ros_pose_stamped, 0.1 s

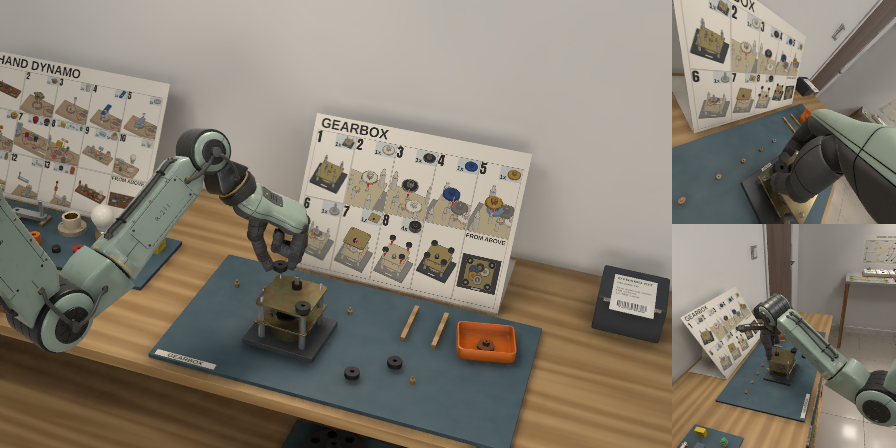R 566 -311 990, 1 -1 -100, 33 -94 2, 10, tips 20 36 148, 21 75 150, 8 54 76, -14 51 68. Camera -777 -712 1944, 83 19 -53, 25 -97 4
pose: {position: {x: 0.5656, y: -0.3105, z: 0.9903}, orientation: {x: 0.985, y: 0.170, z: 0.001, w: 0.008}}
gripper: {position: 0.0097}
thumb: {thumb_x: 0.0195, thumb_y: 0.0360, thumb_z: 0.1481}
index: {index_x: 0.0208, index_y: 0.0751, index_z: 0.1499}
middle: {middle_x: 0.0083, middle_y: 0.0543, middle_z: 0.0757}
ring: {ring_x: -0.0135, ring_y: 0.0513, ring_z: 0.0676}

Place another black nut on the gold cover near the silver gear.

pose: {position: {x: 0.5657, y: -0.3106, z: 0.9862}, orientation: {x: 0.985, y: 0.170, z: 0.002, w: 0.008}}
gripper: {position: 0.0000}
thumb: {thumb_x: 0.0206, thumb_y: 0.0501, thumb_z: 0.1442}
index: {index_x: 0.0228, index_y: 0.0611, index_z: 0.1458}
middle: {middle_x: 0.0082, middle_y: 0.0535, middle_z: 0.0762}
ring: {ring_x: -0.0135, ring_y: 0.0505, ring_z: 0.0681}
